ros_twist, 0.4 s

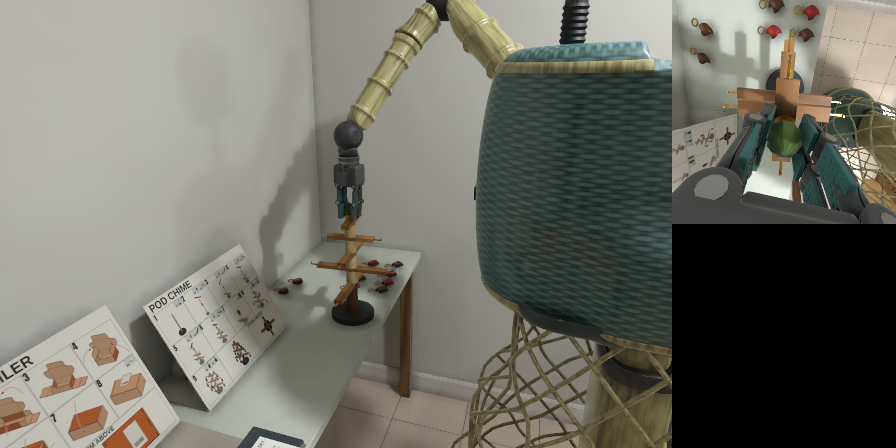R 611 -252 358, 0 2 -100, -99 10 0, 30. Base. Camera 49 1016 803, 41 -85 -33, -91 -42 -4

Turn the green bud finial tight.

twist: {linear: {x: 0.000, y: -0.001, z: 0.000}, angular: {x: 0.00, y: 0.01, z: -0.38}}
gripper: {position: 0.000}
cmd_vel: {linear: {x: 0.000, y: 0.000}, angular: {z: 0.000}}
